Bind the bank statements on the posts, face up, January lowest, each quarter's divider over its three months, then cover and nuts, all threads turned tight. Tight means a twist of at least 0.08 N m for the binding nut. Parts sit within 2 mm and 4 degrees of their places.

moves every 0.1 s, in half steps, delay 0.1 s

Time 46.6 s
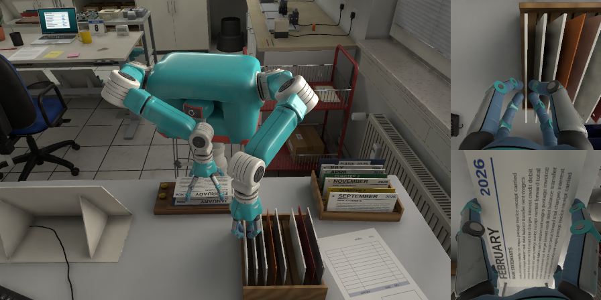C535 R476698471501600499570499571126t500418618i582500618m500582617r418500618e414611490 L508680406500600500571500571017t500515623i515500623m500485623r484500624e545609466

R500504502i486498506m499483507r518498507 L500508500
R500504502i486498506m499483507r518498507 L500508502
R500506502i486498506m499483507r518498507 L500508502
R500506502i486498506m499483507r518498507 L500508502
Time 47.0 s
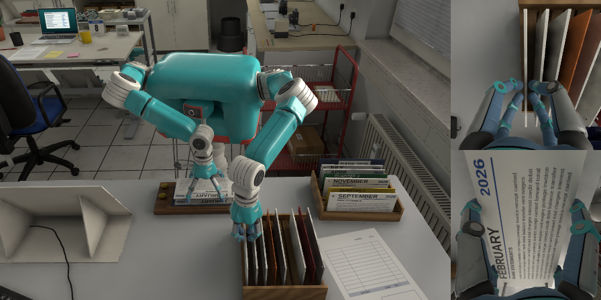C535 R476700472501600500570499571126t500418618i582500618m500582617r418500618e414612490 L508683406500600500571500571017t500515623i515500623m500485623r484500624e545610465

R500508502i486498506m499483507r518498507 L500506502
R500508502i486498506m499483507r518498507 L500504502
R500508500i486498506m499483507r518498507
R500506500i486498506m499483507r518498507
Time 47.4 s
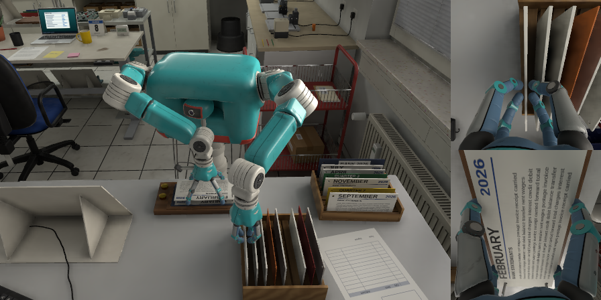C535 R476703472501600500570499571126t500418618i582500618m500582617r418500618e414613490 L508685406500600500571500571017t500515623i515500623m500485623r484500624e545611465

Ri486498506m499483507r518498507
Ri486498506m499483507r518498507
Ri486498506m499483507r518498507
Ri486498506m499483507r518498507
R500496502t500506503i492499504m499490505r510499505 Lt500495500i495500500m500504501r506500500
R500492502t500501501i499500501m500498501r502500501
R500490502t500499499i501500499m500501499r499500499 Lt500494500i495500500m500505500r506500499
